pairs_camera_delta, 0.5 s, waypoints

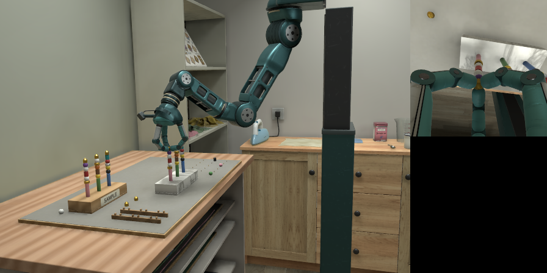R -121 50 1324, 2 99 16, 63 -14 76, 8, tips 0 -12 135, 10 6 135, -11 6 135. Base. Camera 405, -3 -99 -16

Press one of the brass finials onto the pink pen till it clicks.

position x=+1 y=-3 z=+0 grip=-8 thumb thumb_x=+0 thumb_y=+11 thumb_z=-8 index index_x=-16 index_y=-9 index_z=-14 middle middle_x=+16 middle_y=-9 middle_z=-14 | base forward=+0 left=+0 turn_left=+0.0
